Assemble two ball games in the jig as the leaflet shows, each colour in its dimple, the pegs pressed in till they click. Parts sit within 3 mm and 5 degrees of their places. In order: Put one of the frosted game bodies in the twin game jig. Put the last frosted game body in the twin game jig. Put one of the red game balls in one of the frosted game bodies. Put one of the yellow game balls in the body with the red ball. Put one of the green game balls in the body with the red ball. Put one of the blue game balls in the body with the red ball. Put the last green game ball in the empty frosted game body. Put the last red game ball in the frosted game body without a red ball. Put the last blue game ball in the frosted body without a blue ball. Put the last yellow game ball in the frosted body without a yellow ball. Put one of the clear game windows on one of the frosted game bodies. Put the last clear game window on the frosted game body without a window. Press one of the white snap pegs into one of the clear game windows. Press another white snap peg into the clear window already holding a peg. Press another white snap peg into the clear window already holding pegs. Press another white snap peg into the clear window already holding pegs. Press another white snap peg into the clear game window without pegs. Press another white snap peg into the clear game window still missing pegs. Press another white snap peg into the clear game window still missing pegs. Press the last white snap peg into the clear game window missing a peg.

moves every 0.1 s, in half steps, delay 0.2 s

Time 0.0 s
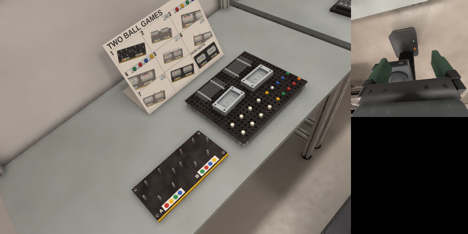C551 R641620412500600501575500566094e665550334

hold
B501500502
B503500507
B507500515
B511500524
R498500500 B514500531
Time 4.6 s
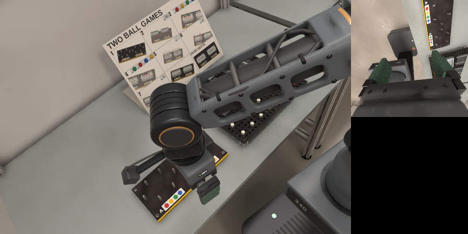C551 R489621312499600500446500584089e570550315

R506520602500494500500
R510522602502496500500
R514524602502494500500
R516526599502494500500
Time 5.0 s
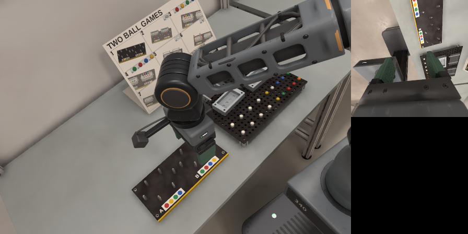C551 R490626333499600499443500582074e569550318

R518526597502494500500
R524528597502494500500
R528530595500492500500
R529532595500492500500
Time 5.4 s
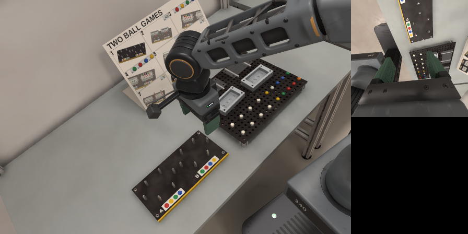C551 R494631354499600500439500579074e566551322

R529532595502494500500
R531534595502494500500
R533534593502494500500
R535536591502494500500
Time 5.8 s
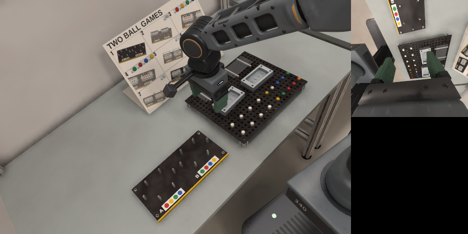C551 R501638374499600499435500576074e562553330

R537538589502494500500
R535546585502494498500
R531556579502494500500
R524568561500496500500
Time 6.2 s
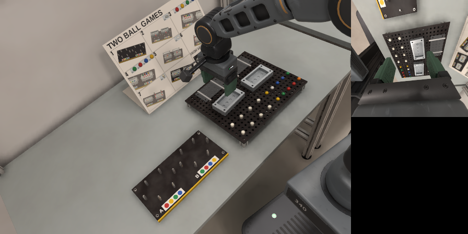C551 R508647393500600500432500573074e558556340

R518572543500496500500
R509564522
R502548508
R500526500
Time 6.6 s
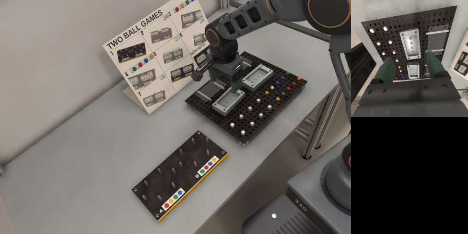C551 R512661403500600499430500571074e554562350

hold
hold
hold
hold
hold
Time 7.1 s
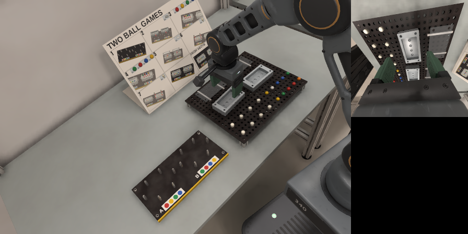C551 R512664403500600500430500571074e553563351

hold
R502514502
R504532506502500500500
R504546510
R504552510502500500500
R506552508
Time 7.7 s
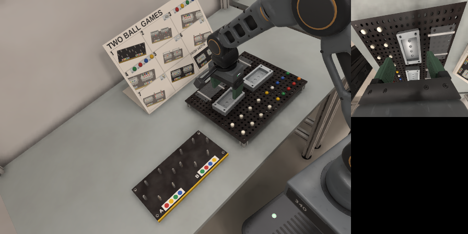C551 R513669404500600500430500571074e552565354

R504546506
R502536502
R500526500
R502514500
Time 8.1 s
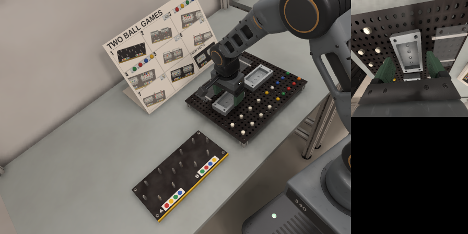C551 R514679406500600501430499571074e549570359

R500504500
hold
hold
R500500500500500500472
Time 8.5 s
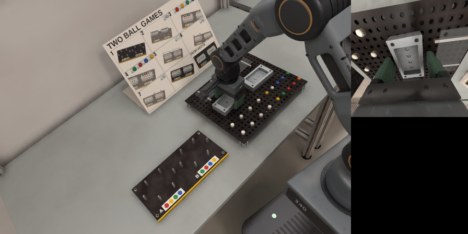C551 R514682406500600501430499571074e548571359

hold
hold
hold
hold
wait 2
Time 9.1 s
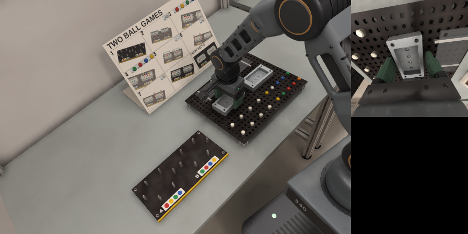C551 R514682406500600501430499571060e548571359

hold
R500496500
R498476498
R492456490
R473452467
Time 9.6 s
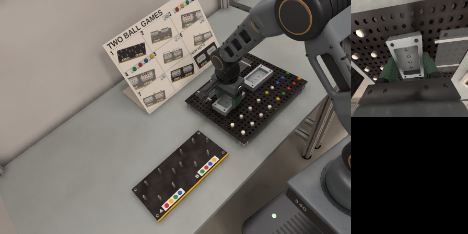C551 R514681406500600501430499571057e549570358

R450460444500502500500
R435476426
R431490420
R429496417500502500500
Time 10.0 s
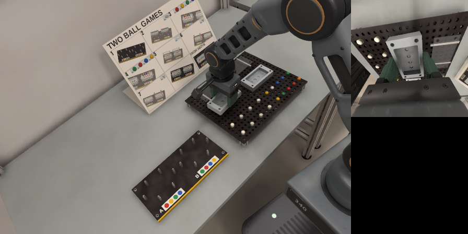C551 R506672397500600502430499572057e547565350

R429498419
R429500419
R429500419498502500500
R429500417
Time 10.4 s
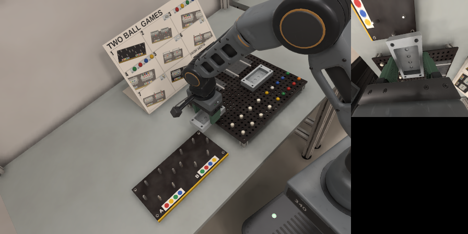C551 R491671380500600502431499572057e541565342

R429500417500502502500
R429500419500502502500
R429500419
R429502419498502500500
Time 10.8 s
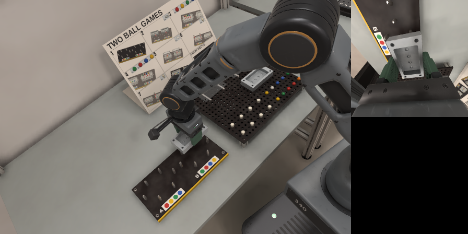C551 R475672362500600502432499573057e533568335

R429502419
R433510422
R439518428
R458530451500502502500
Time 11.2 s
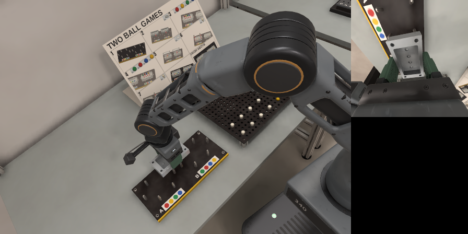C551 R460672344500600501433499574057e525573328

R479536475
R494524492
R498508498
hold
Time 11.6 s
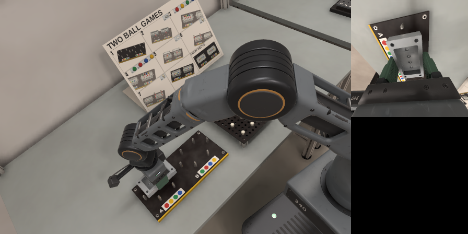C551 R453678335500600501434499575057e520579325

hold
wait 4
R504494498
R506490498500498500500
R504492498
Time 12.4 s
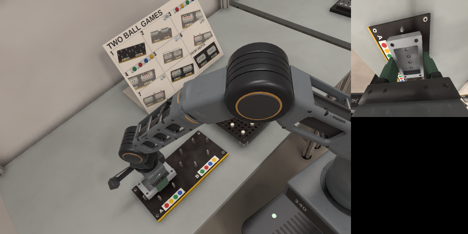C551 R453679335499600501434499575057e520578325

hold
hold
hold
hold
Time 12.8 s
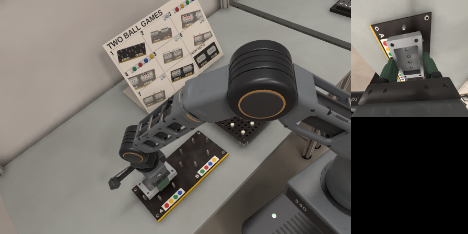C551 R453677335499600501433499574057e521578325

R500500500
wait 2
R500510500
R500522500
R500532500
R498536500
